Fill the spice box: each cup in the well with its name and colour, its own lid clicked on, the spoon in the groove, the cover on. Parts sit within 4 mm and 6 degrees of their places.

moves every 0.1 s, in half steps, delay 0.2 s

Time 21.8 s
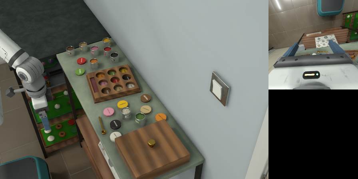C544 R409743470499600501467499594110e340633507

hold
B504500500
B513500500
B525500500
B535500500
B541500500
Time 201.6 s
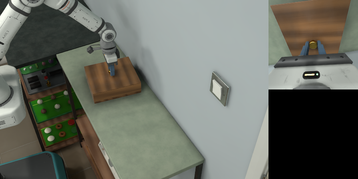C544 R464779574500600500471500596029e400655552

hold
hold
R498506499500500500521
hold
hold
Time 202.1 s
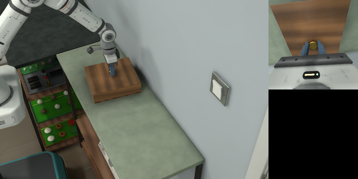C544 R464779574500600500471500596030e400655552

hold
hold
hold
R500488500500500500520
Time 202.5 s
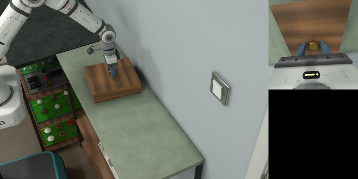C544 R464780573500600500471500596050e400655552

R500470500
R496444499
R488420496
R476408489
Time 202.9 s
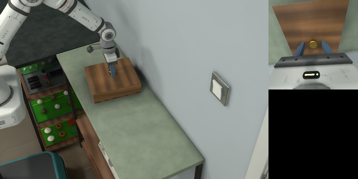C544 R464775573500600500471500596068e398653551

R461408479
R453426476
R458446479
R470468486
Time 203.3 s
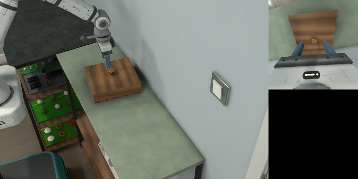C544 R457757570500600500470500596070e385643547

R482482491
R491492495
hold
hold
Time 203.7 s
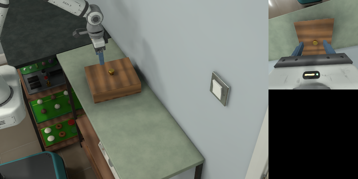C544 R453753568500600500470500596070e380640544

hold
hold
hold
hold
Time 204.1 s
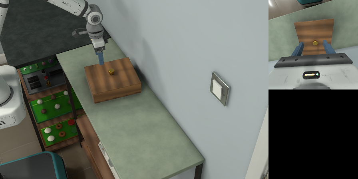C544 R453753568500600500471500596070e380640544

hold
hold
hold
hold
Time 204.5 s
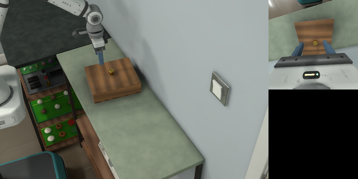C544 R453753568500600500471500596070e380640545

hold
hold
hold
hold
